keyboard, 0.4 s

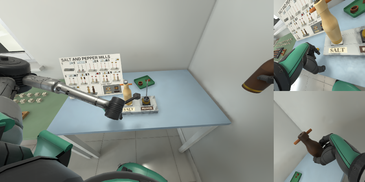R 413 174 239, -37 34 86, 91 -6 41, 47, tips 15 14 124, 21 75 125, 4 75 125, -13 73 121, -28 90 109. L -120 452 281, 4 100 3, 56 0 -83, 31, tips 15 -15 125, 15 -78 125, 6 -44 74, -10 -40 66, -21 -39 59. Base. Head 21 40. Camera 528, -2 70 71, 100 3 0

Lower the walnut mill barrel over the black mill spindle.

R> x15 L> a58 r18 w51 k1 e1 j1
